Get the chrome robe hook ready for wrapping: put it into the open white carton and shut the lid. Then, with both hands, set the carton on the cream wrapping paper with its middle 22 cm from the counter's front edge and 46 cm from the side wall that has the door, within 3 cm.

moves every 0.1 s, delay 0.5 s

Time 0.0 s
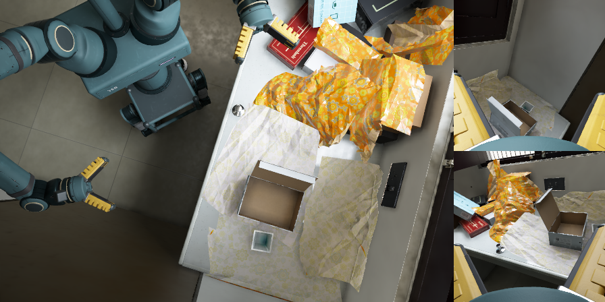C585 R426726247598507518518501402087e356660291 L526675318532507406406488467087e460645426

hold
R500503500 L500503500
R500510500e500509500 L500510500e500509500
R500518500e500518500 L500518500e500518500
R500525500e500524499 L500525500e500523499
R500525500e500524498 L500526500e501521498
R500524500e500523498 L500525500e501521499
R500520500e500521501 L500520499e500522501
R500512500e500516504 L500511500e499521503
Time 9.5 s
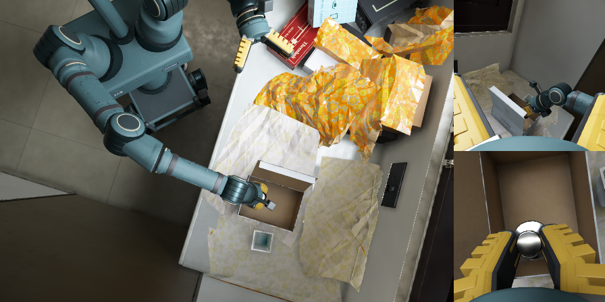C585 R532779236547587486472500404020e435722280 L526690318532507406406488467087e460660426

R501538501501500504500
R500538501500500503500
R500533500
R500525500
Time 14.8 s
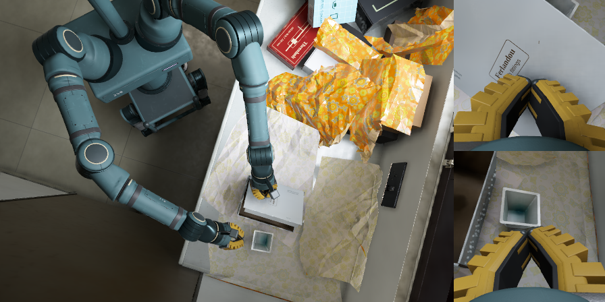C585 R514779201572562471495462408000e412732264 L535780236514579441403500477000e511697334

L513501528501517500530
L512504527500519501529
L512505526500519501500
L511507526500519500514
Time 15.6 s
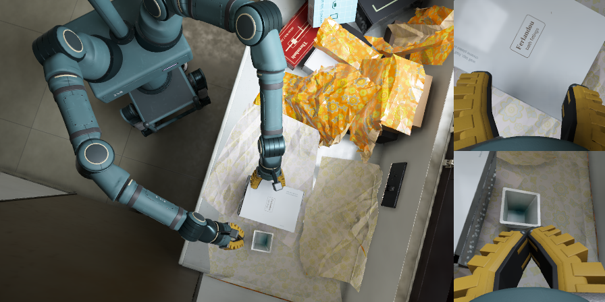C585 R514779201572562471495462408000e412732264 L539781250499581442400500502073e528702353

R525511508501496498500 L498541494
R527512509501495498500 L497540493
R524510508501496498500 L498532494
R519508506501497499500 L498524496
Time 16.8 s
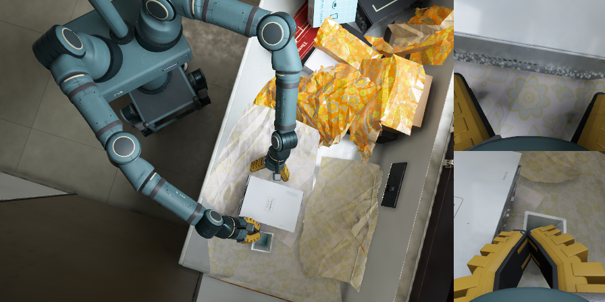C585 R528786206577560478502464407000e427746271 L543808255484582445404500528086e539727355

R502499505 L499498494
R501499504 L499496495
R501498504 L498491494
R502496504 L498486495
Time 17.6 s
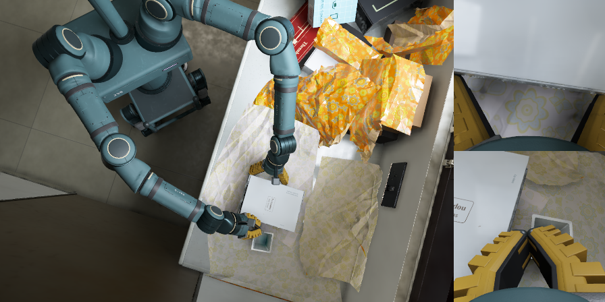C585 R529785209577560478502464407000e424743269 L541808252484582446404501529087e537727352

R505504507 L498486494
R505506507 L498489493
R505506508 L497492493
hold
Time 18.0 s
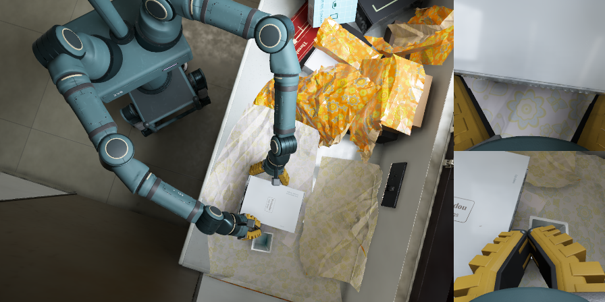C585 R529782208577560478502464407000e423741269 L541803251484583446404501529087e537724353

hold
hold
hold
hold
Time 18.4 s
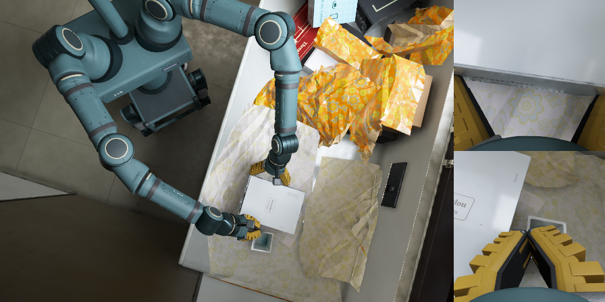C585 R528782208576560478502464407000e424742269 L542799252484583446405501530087e537723353

hold
hold
hold
hold
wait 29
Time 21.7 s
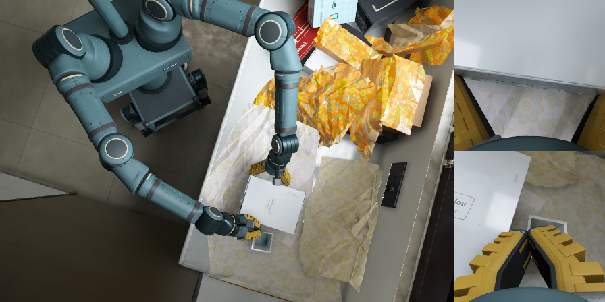C585 R528782208577560478502463407000e423741269 L542799252484582446405501530087e537723354

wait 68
R505503508 L497496493
R505503509 L497496492
hold
hold
L497495493
hold
hold
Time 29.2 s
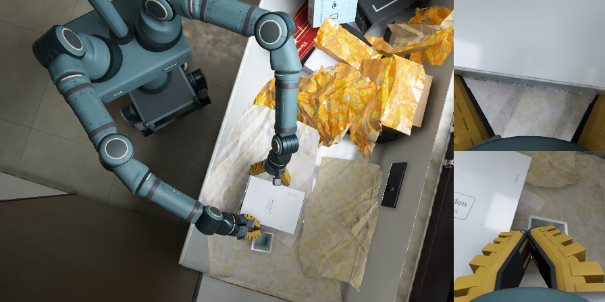C585 R528782209577560478502463407000e423741269 L542799251484582446405501530087e537723353

hold
R506504509
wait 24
R506503517e496489499 L497495503
R506502528e490478497 L497494514
R505500539e488467497 L497493526e503481520
R503501545e491462501 L496494532e503479525
R504501549e498456507 L496495536e503479529
R503504551e506455515 L496497538e503483530
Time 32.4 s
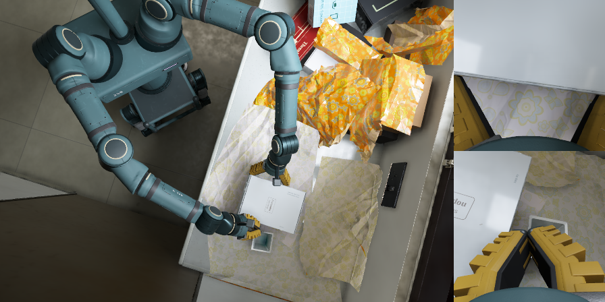C585 R528782209577560478502463407000e422740268 L541799251484582446405501530087e537722354

R503505551e515454522 L496498538e502484530
R503507550 L496500537e501486529
R503509545 L496503532e501491525
R503512539 L497507526e501496518
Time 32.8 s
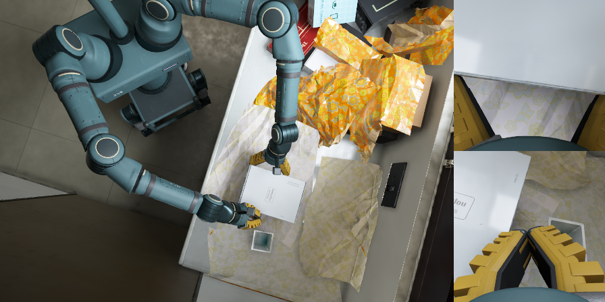C585 R529782222577560478502463407000e418726268 L541799264484582446404501529087e539715365

R503515526 L497510514
R504517516 L497512503
R503518508e510507504 L497512496
R504515506e508508502 L498511495
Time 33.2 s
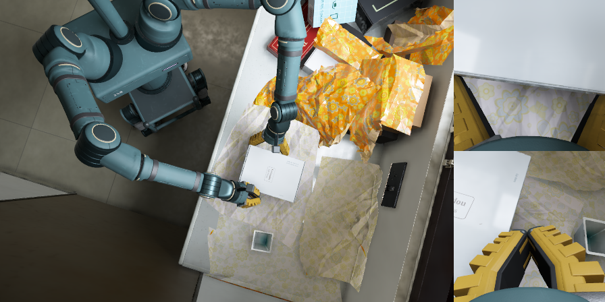C585 R528783239577560478502463407000e423709277 L541800282484582445404501529087e540711378

R503509504e504505501 L499506497
R501503500e501503499 L500502501
R500499495e496504495 L501500507
R499498490e494505493 L502499511
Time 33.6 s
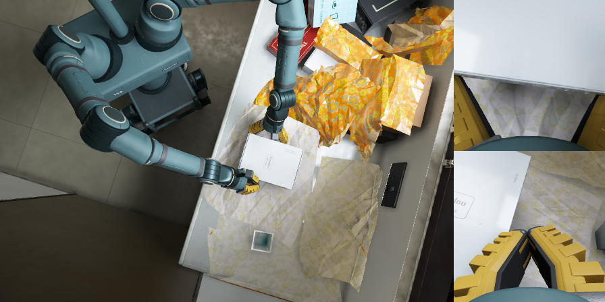C585 R528788246577560478502464407000e428707281 L540805289484582446404500529087e541713381

R498498491e496504495 L503498509
R499498495
hold
hold
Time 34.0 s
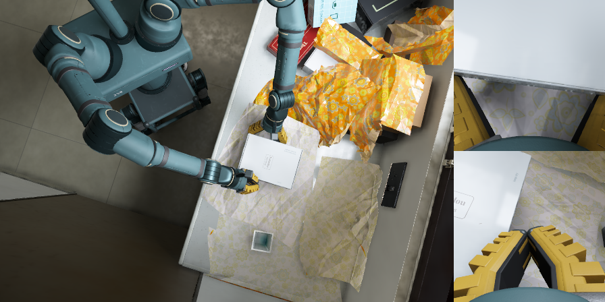C585 R528791245577561479502464407000e428710279 L541807289484582445404501529086e542714382

hold
R493494501 L497490503
R486487502 L494479505
R477476502 L490465507
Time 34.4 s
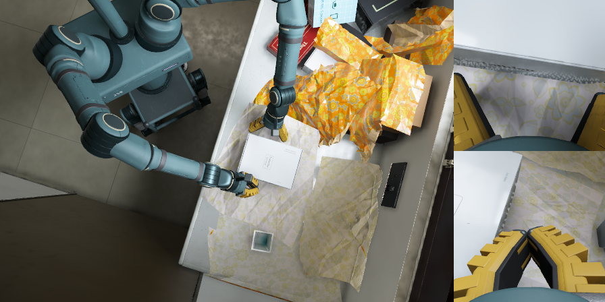C585 R527790243577560478502464407000e426711278 L542807292484582445404500528086e542713384

R473472503 L488458508
R471471502 L488455509
R473474503 L488458508
R479479502 L491467506
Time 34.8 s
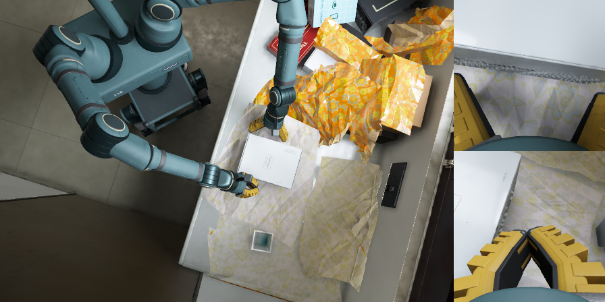C585 R526789243577561478502464407000e424707278 L541805292484582445404500528086e541710385

R486487501 L494478504
R493494500 L497489502
hold
hold
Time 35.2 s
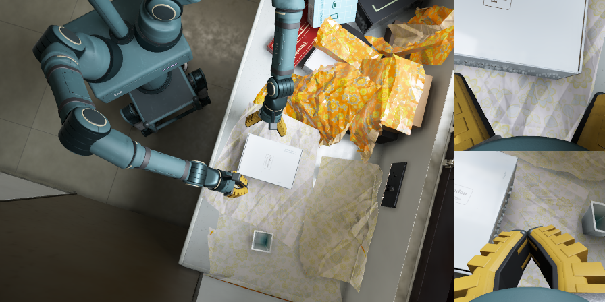C585 R515778244577560478501464407000e414695279 L536787296484582445404501528086e535697392

hold
hold
R495495502500500500540
R490489503500500500540
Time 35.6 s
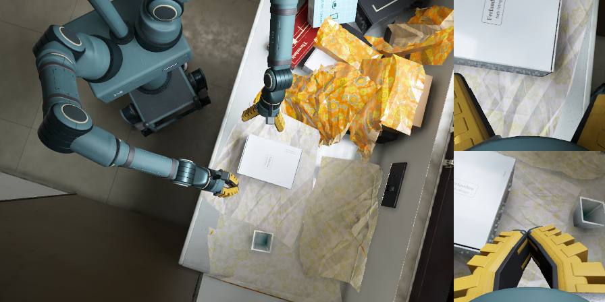C585 R509773244577560478502464407000e410692280 L534779297484582445404500528086e532693395

R488487503500500499540
R490489503500500500540
R494494502500500500540
R498497501500500500540
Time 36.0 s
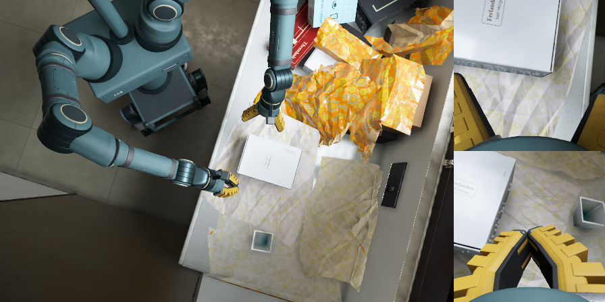C585 R509773244577560478502464407000e409691280 L534779297484582445404500528086e532693395

R500499500500500500528
hold
hold
hold
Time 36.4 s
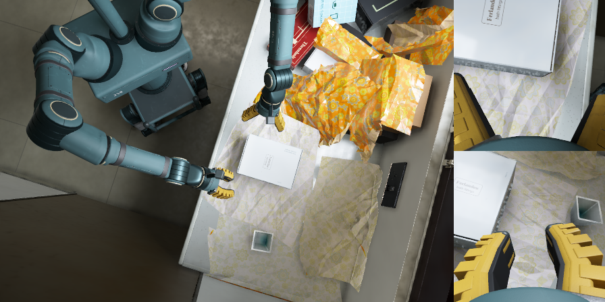C585 R505768245577560478502464407048e405687281 L534779297484582445404500528086e532693395

hold
hold
hold
hold
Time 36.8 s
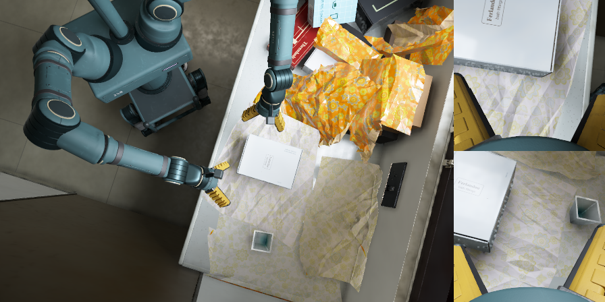C585 R505768246577560478502464407087e405687281 L534779297484582445404500528086e532693395

hold
hold
hold
hold
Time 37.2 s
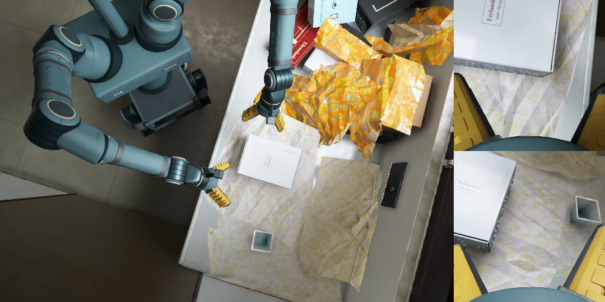C585 R505768246577560478502464407087e405687281 L534779297484582445404500528086e532693395

hold
hold
hold
hold
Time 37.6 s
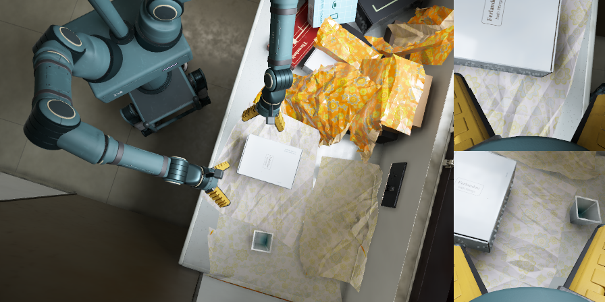C585 R505768246577560478502464407087e405687281 L534779297484582445404500528086e532693395

done
